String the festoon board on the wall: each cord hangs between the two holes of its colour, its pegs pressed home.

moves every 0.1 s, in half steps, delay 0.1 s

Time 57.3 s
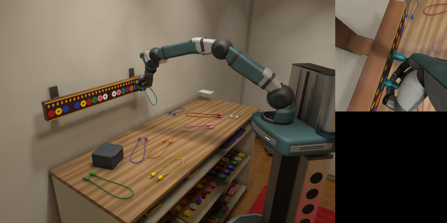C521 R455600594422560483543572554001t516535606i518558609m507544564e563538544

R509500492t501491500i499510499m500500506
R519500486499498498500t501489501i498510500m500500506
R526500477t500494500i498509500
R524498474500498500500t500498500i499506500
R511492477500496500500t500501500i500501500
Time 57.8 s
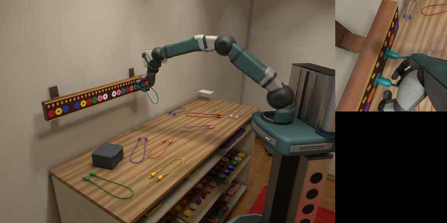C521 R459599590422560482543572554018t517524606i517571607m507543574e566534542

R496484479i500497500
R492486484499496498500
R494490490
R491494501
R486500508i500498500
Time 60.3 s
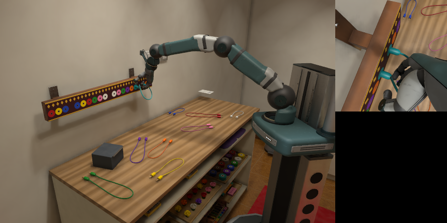C521 R456595589423561481543572554015t517525606i517569608m507543574e564536542

hold
hold
hold
hold
hold
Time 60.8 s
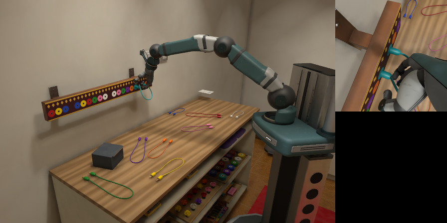C521 R456596589423561481543572554015t517525606i517569608m507543574e564536542

hold
R501500502
R524496497
R544488503501500502500
R561478514503502501500
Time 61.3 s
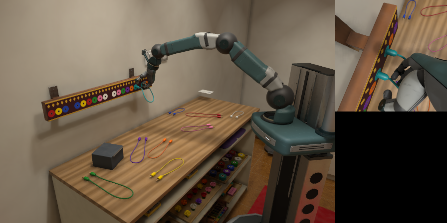C521 R459595589422560482543572555016t517525606i517570609m507543574e567532541

R582476515506496499500i500499499
R599484512512486497500i500499498
R609506505520468495500
R610530503528456492500
R593552499531448490500
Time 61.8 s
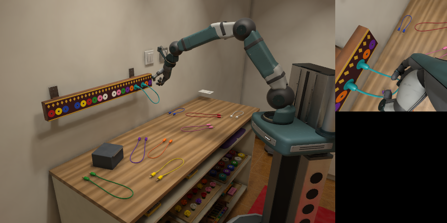C521 R484592591426564478534564569015t517525606i517568608m507543574e584517537

R576564493532446487500
R558572488532446487500
R545578482530446488500
R535582476530446488500
R528586473529446487500
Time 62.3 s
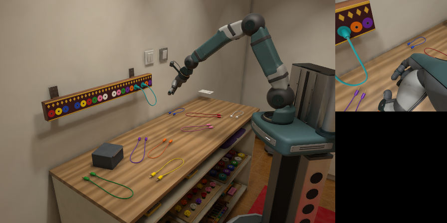C521 R502611587448579467498537593015t517525606i517568608m507543574e593512535

R523590472531446486500
R518590472532446487500
R512588474532446487500
R508586474532448487500
R500582477531448486500
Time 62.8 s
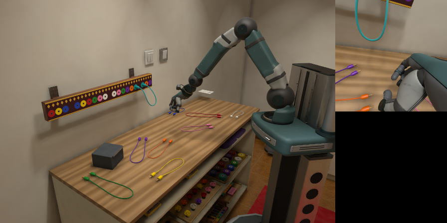C521 R508634580474593473455513588015t517525606i517568608m507543574e586516538

R494578478531448486500
R486576481531446486500
R481576481531448486500
R480584482528452488500
R482588485524460490500
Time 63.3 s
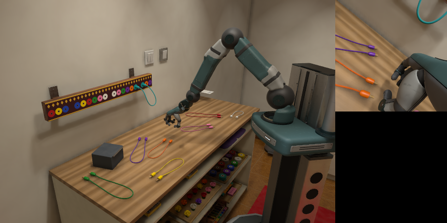C521 R506655576496600494419500558015t517525606i517568608m507543574e573527542

R488578491516474495500
R492558495508488498500
R498532497
hold
hold
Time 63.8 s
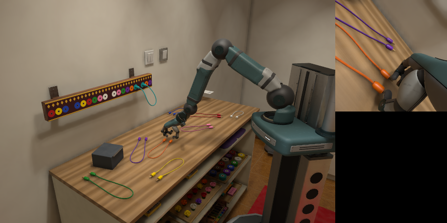C521 R503670575500600504410498544015t517525606i517568608m507543574e563539546

hold
R513510513500504500500t500502500i500498500
R523520521500506500500t500503499i500497499
R517530513t501511496i502490496m500500498
R504532495t500503499i500497499m500501500
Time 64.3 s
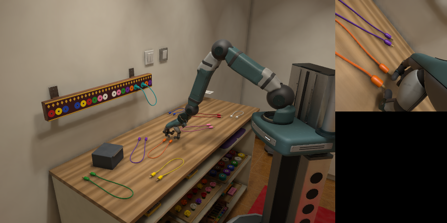C521 R506673577500600504411498546012t517528606i517566607m507543574e564540547

R494522483500496500500t501509497i501491497m500500498
R490508476500494500500t500496502i499504502m500500501
R489502474500494500500
R490502476500494500500
R493502485
